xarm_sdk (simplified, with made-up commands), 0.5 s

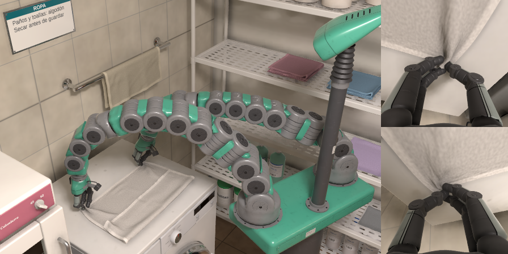R 572 439 872, 27 14 -95, -17 98 10, 0, tips 0 0 143, 12 4 145, -12 0 146. L 441 758 870, 6 0 -100, -60 80 -4, 0, tips 0 7 145, 12 -9 146, -12 -3 147. Camera -899 1138 2051, 71 -46 -53, -55 -84 0
right.set_servo_cartesian([572.0, 439.2, 871.9, 174.2, 16.9, -171.9])
right.set_gripper_position(0)
right.move_thumb(0.0, 0.2, 142.8)
right.move_index(11.5, 3.9, 145.2)
right.move_middle(-11.5, 0.1, 145.7)
left.set_servo_cartesian([440.6, 757.6, 870.0, -177.8, 2.8, -142.8])
left.set_gripper_position(0)
left.move_thumb(0.0, 7.1, 144.9)
left.move_index(11.5, -8.6, 146.5)
left.move_middle(-11.5, -2.9, 146.7)

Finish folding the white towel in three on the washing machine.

right.set_servo_cartesian([538.6, 425.5, 927.3, 174.0, 19.1, -171.9])
right.set_gripper_position(3)
right.move_thumb(0.0, 18.6, 131.0)
right.move_index(11.5, -12.7, 137.3)
right.move_middle(-11.5, -17.3, 135.6)
left.set_servo_cartesian([403.9, 744.0, 924.4, -177.1, 6.0, -143.1])
left.move_thumb(0.0, -15.9, 131.7)
left.move_index(11.5, 11.6, 136.9)
left.move_middle(-11.5, 15.9, 136.5)
